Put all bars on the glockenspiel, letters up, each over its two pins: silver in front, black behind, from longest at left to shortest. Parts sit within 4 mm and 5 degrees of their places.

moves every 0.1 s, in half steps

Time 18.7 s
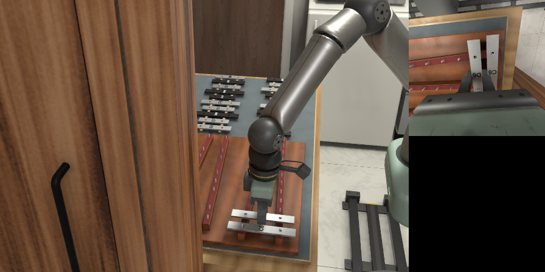C532 R527701476500600500479500402023e586592522

R500510500
R500504500
hold
hold
hold
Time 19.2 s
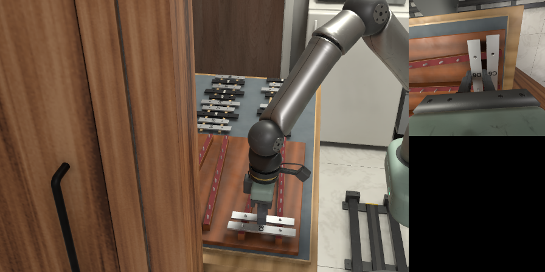C532 R527702476500600500479500402023e585592522

R500500500500500500503
hold
R500494500
R500484500
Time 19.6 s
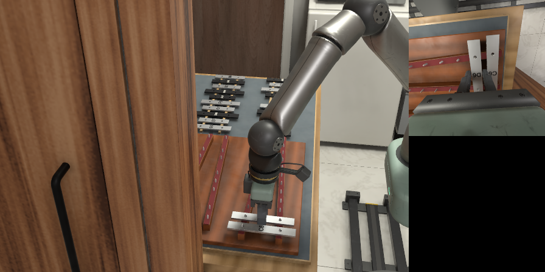C532 R527702476500600500479500402026e585592522

R500468508
R504450521
R510450547
R516466577
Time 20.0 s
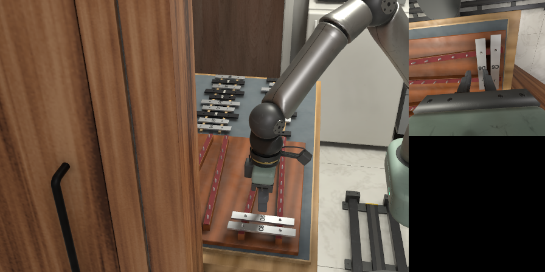C532 R528694479500600500479500402026e591587526

R519482598500500500505
R520494603
R522500605
R520500605e532482548
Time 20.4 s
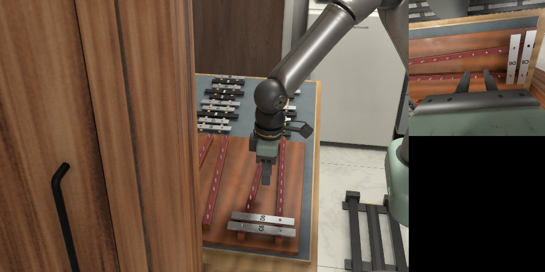C532 R532690504500600500479500402031e599580536

R522500605e531484546
R522500605e531484535
R520500603e530486531
R520500605e528490531
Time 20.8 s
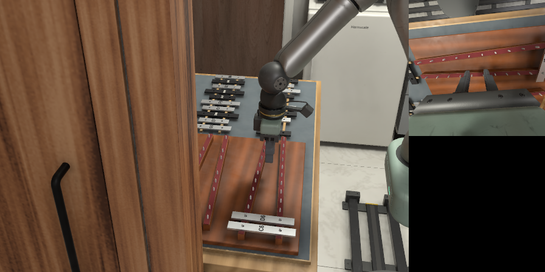C532 R537690527500600500479500402031e607577545

R520500607e527492528
R522500605
R520500603
R520500605
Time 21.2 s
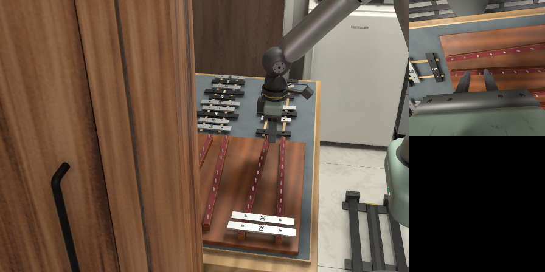C532 R541690548500600500479500402031e612575551

R520500605
R520500605
R520500605500500500500
R520500605
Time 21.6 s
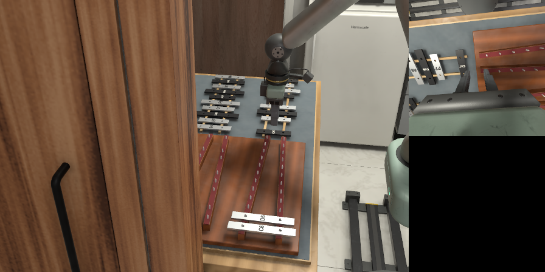C532 R546690574500600500479500402031e615575558

R522500605
R522500605
R520500605
R520500603
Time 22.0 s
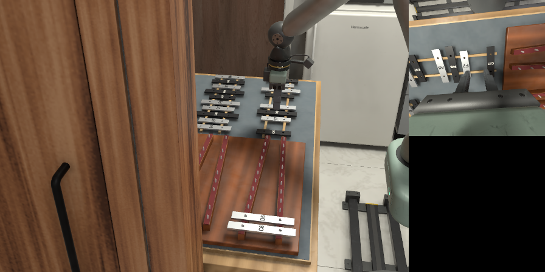C532 R550690598500600500479500402031e616577567

R520500605
R522500605
R520500605e505522552
R520500605
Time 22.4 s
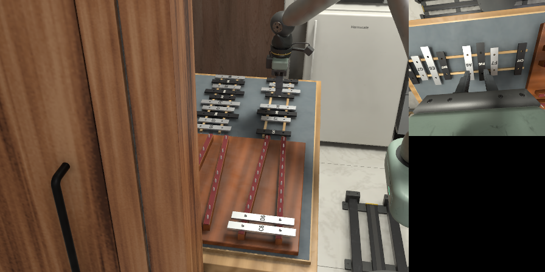C532 R554690619500600500479500402031e616582577

R522500605
R520502603
R519512600
R518532594
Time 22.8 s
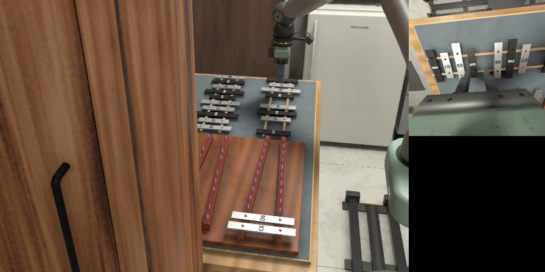C532 R559691645500600500480500402031e616589589

R515546573
R509554543
R504546519
R501526506
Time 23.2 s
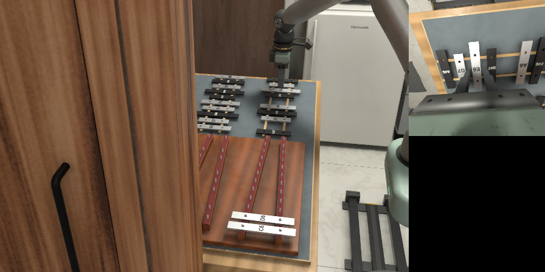C532 R562702656500600500479500402031e614597598

R500508500
hold
hold
R500512498
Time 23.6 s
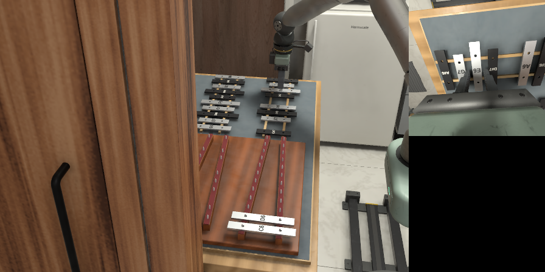C532 R562703656500600500479500402031e613598598

R500522498
R500526500
R500522500
R500516500
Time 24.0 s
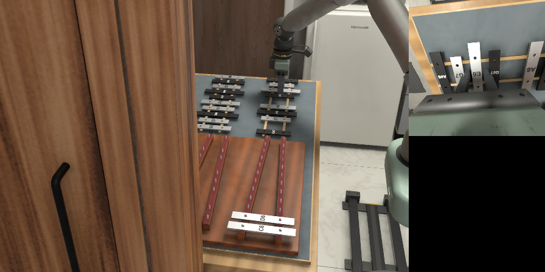C532 R562708656500600500479500402031e612600600

R498510500
hold
R500500500
R502500500500500500497
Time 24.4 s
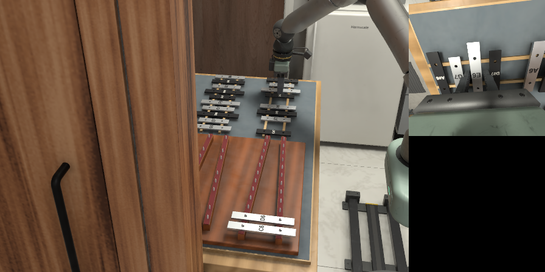C532 R562709656500600500479500402031e612600600

R500500500
R500500500500500500497
hold
R500500500500500500497
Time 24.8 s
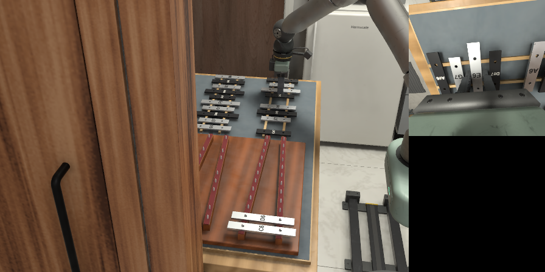C532 R562709656500600500479500402025e612600600

hold
R500500500500500500497
hold
R500498500
R500488500
R500474500
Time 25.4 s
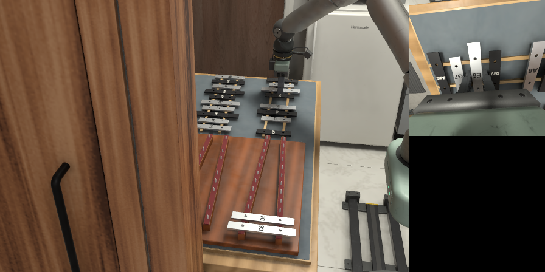C532 R562708656500600500479500402023e612600600

R498450498
R498432489
R492428461
R486438431
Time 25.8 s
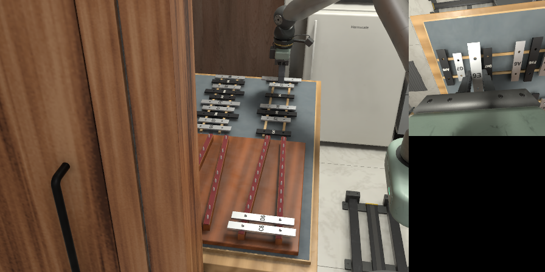C532 R561697654500600500479500402023e615593594

R481462408
R480488397
R478498393
R478500393
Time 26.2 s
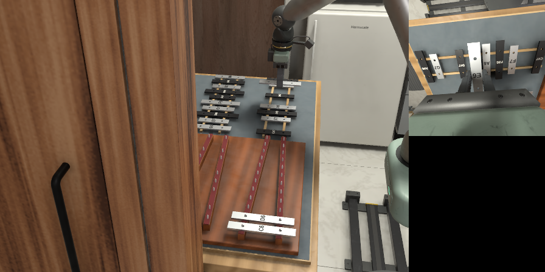C532 R557690630500600501479500402023e616584581

R480500393
R478500393e503480458
R478500393
R478500395
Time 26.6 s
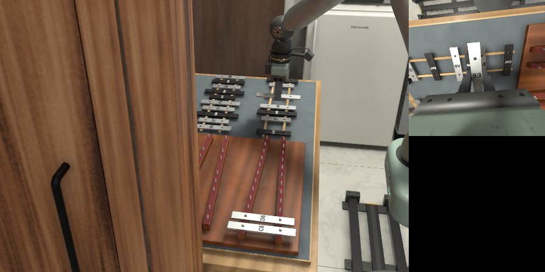C532 R552690606500600501479501402023e616579570

R478500393
R478500393
R478498393
R478498393
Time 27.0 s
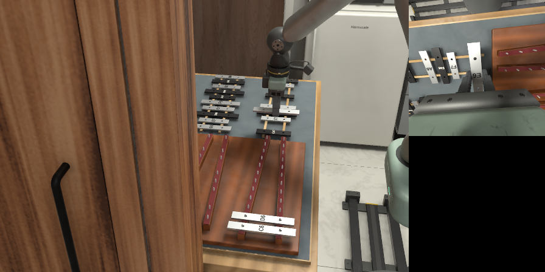C532 R547690582500600501479500402023e615576560

R478500393
R478500393
R480500395
R480500393
